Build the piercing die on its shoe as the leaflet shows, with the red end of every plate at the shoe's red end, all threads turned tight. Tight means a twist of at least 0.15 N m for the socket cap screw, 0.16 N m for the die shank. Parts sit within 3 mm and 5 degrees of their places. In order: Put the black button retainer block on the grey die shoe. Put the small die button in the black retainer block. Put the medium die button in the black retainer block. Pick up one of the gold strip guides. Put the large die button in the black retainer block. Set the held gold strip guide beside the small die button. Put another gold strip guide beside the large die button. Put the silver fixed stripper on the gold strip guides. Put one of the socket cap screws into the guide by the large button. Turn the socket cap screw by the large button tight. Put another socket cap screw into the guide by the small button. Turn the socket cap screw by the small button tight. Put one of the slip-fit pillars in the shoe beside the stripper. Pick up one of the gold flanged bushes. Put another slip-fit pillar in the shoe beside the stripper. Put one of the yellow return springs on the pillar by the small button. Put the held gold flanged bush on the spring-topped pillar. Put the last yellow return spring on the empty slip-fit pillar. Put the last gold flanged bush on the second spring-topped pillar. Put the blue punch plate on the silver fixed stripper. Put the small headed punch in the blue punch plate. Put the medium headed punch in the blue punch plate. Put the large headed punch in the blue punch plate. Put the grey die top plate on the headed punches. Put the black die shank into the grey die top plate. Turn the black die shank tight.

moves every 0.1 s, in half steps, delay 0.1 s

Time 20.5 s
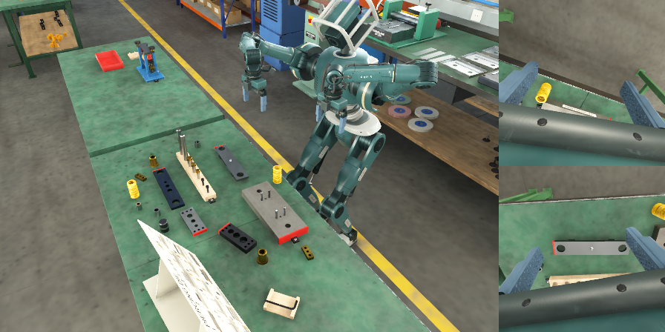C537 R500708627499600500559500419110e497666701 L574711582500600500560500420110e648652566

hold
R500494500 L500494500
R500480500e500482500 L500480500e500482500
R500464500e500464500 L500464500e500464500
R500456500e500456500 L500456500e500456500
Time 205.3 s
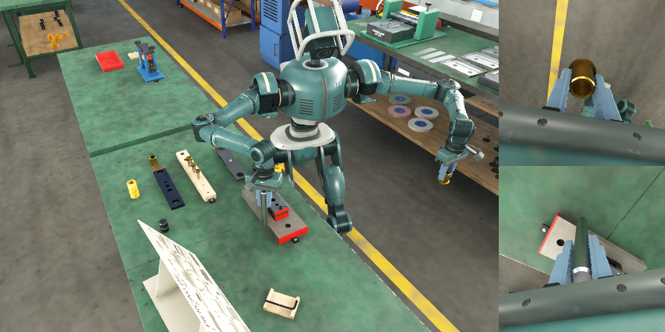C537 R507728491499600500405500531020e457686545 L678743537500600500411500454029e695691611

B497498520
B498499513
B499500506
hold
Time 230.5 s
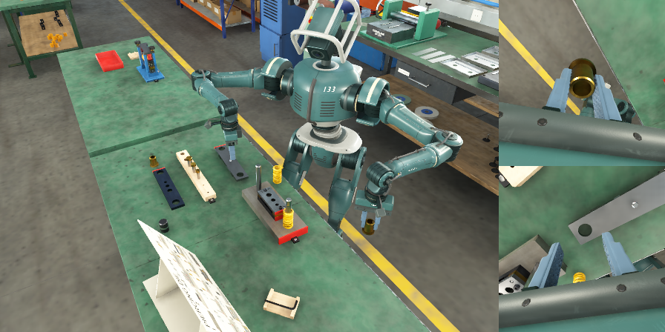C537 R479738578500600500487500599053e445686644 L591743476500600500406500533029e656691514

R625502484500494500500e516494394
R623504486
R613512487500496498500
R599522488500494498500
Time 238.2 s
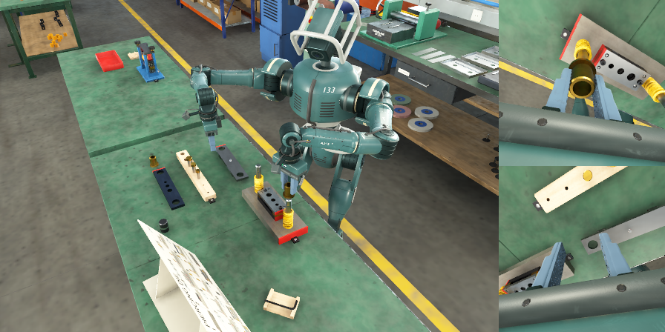C537 R454723573501600500480500598047e445680647 L526721499500600500433500575029e600681506

R389530557
R387528557 L500498500
R389526557
R389526557
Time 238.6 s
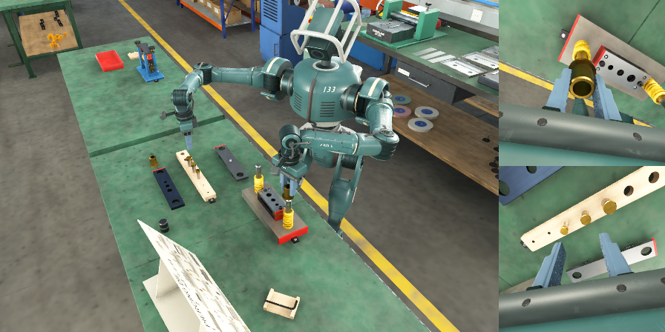C537 R426730588501600500480500598047e446684660 L526723499500600500434500575029e600681506

R389528557
R389532555498502502500
R395536553
R398542550500500502500e494504477
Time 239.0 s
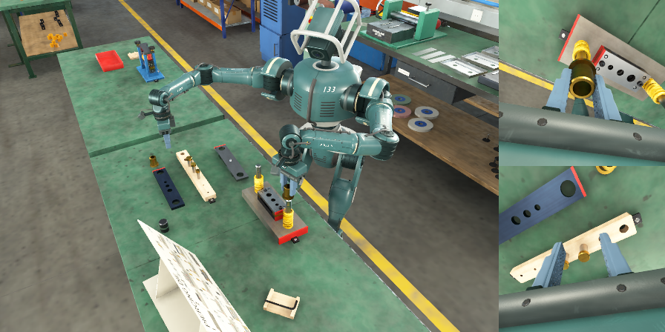C537 R404736600501600500481500598047e446685661 L526722499500600500434500575029e600681506

R416550541e495506466
R436554528
R461556516
R482548506
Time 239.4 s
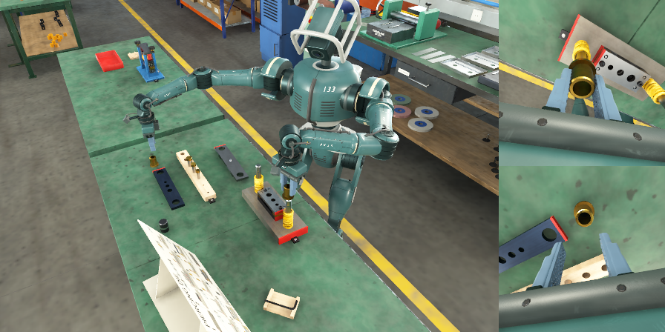C537 R386746610501600500481500598047e445688655 L526722499500600500434500575029e600681506

R494528499
L500498500
hold
hold
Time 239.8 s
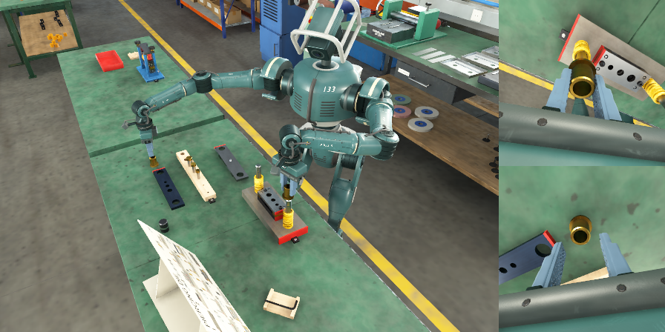C537 R383753611500600501481500598047e445690652 L526722499500600500434500575029e600681506

hold
hold
L502510502
L504522504
L504522502
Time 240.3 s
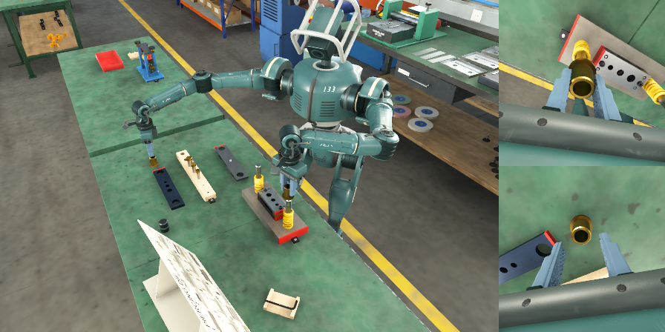C537 R383753611500600500481500598047e445690652 L526723499500600500434500575029e600681506

L500514500
L500506500
hold
hold
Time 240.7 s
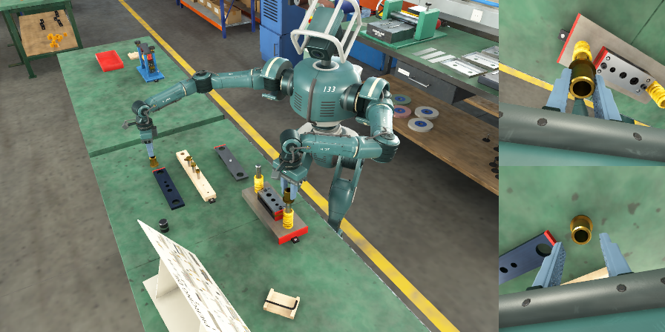C537 R383753610500600500481500598047e445690652 L527727499500600500434500575029e601683506

hold
R502516500 L500518500
R502532498 L498538500
R502540498498500500500 L498550500
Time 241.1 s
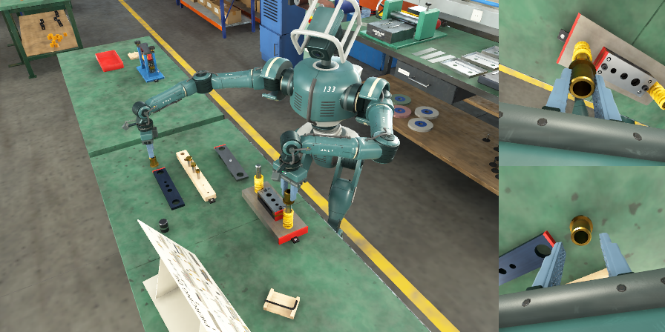C537 R384756610500600500481500598047e445691652 L527731499500600500434500575029e601685506

R500540500 L500548500
R500538502 L500538500
R500532500500500500460 L500526500500500500511
R500518500500500500460 L500514500
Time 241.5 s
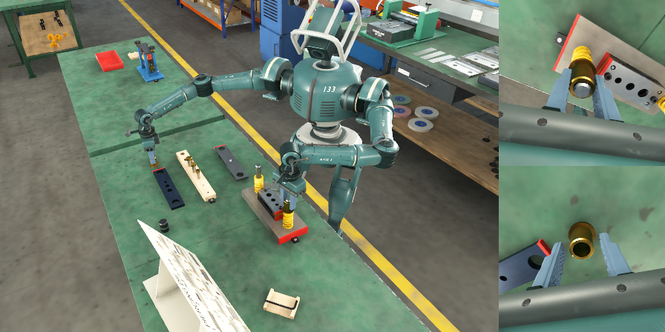C537 R384764610500600500481500598047e445694651 L527739499500600500434500575029e601689506

R500506500500500500460
R500500500500500500464
hold
hold
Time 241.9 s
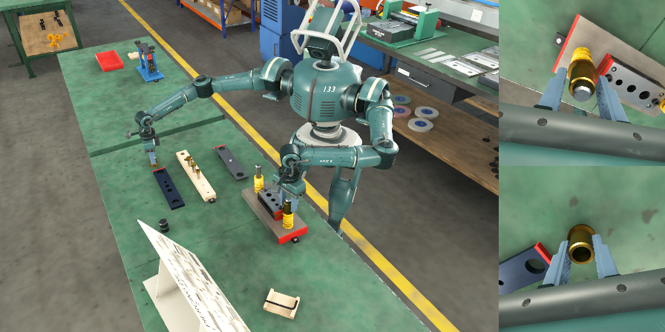C537 R384765610500600500481500598029e445695650 L527740499500600500434500575040e601690506

R500496500 L500496500
R500476498 L500478500
R506452497 L500456500
R527434487 L504432502
R550424475 L510416499
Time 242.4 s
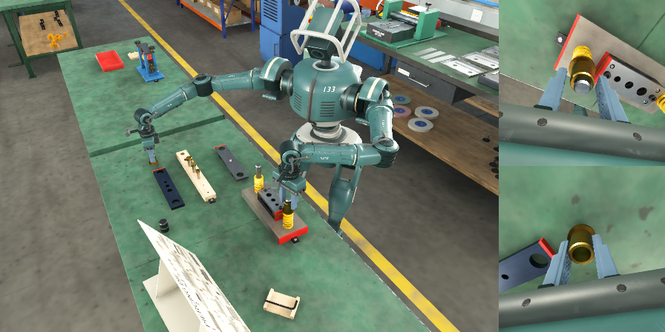C537 R384760610500600500481500598029e445693652 L527735499500600500434500575040e601688506

R575428462 L531420491500496500500e524456498
R594440453e506478536 L557436484500494500500e546468493
R607450445 L584472476500490500500e575494491
R613458441 L604508470500486500500e602508494
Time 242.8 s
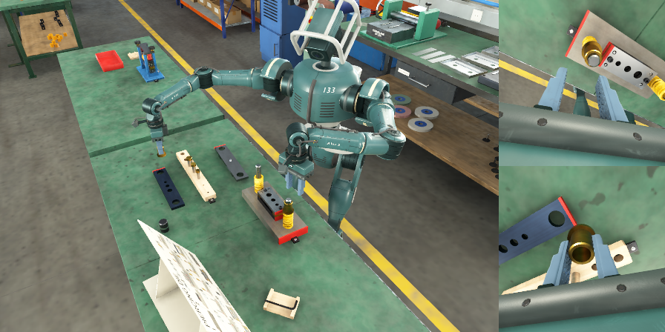C537 R402744600499600499481500598029e446686662 L536718497500600499431500573040e612680504

R615466442 L611534469502486500500
R615466442 L607542469502486500500
R615466440 L594550473500488500500
R614468438502498498500 L578556478500490498500
